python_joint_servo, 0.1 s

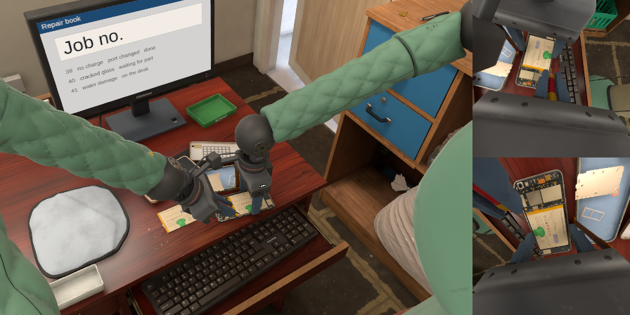R joints 91 47 -119 119 75 -65 -3, 620 -192 19, 0 0 -100, 98 -20 0, 68. L joints 106 15 -140 112 -4 7 -96, 598 -116 50, -13 -66 -74, -98 20 0, 13. Torso joints 663. Base. Camera 95 211 824, 58 -40 -71, -53 -85 4
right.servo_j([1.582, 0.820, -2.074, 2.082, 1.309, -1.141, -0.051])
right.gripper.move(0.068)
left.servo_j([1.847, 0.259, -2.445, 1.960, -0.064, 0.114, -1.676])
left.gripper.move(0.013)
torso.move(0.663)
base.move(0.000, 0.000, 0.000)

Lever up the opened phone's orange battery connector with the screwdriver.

right.servo_j([1.576, 0.817, -2.078, 2.076, 1.305, -1.137, -0.052])
right.gripper.move(0.069)
left.servo_j([1.842, 0.259, -2.445, 1.956, -0.067, 0.115, -1.677])
left.gripper.move(0.000)
base.move(0.000, 0.000, 0.001)
